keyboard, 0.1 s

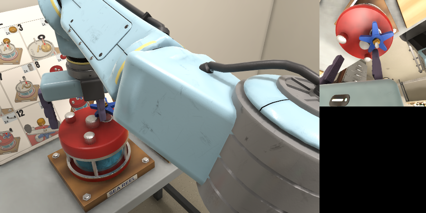R -114 302 388, 0 100 1, 97 0 25, 72. Camera 449, -1 59 81, 100 1 0

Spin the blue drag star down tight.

> a7 f1 w5
